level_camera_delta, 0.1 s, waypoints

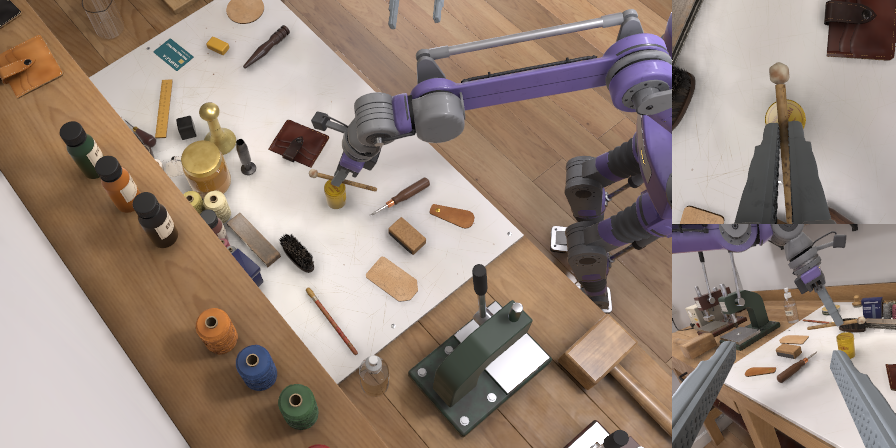R 80 1174 1040, -14 7 -99, -93 32 15, 80. L -76 1277 745, -32 94 10, 31 0 95, 7. Camera 1380, -6 89 45, 100 6 0

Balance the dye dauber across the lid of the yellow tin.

R500500500 L501506502500501500497
